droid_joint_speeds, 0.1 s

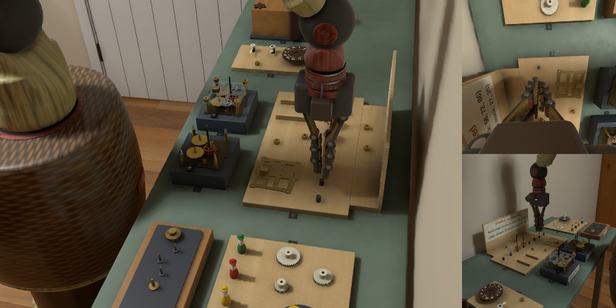R joints 7 17 34 95 0 34 94, 562 -69 58, 0 0 -100, -98 19 0, 2. Torso joints 215. Camera 499 -851 744, -10 76 -64, 100 6 -8

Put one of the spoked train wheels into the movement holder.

[-0.01, -0.24, -0.15, 0.06, 0.00, 0.33, 0.01, 1.00, 0.000]
